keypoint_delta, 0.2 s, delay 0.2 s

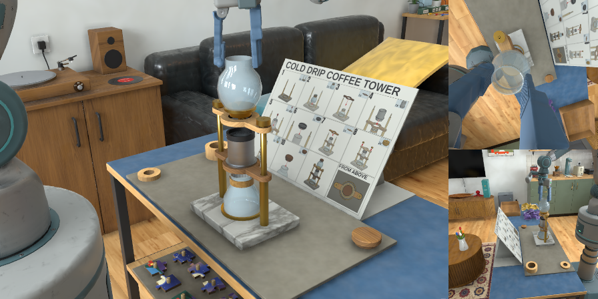R 45 189 870, 5 100 -1, 100 -5 -8, 51. Base. Camera 542, -2 39 92, 100 4 0

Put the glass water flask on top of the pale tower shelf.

R500507500508499500492500501 B500500500
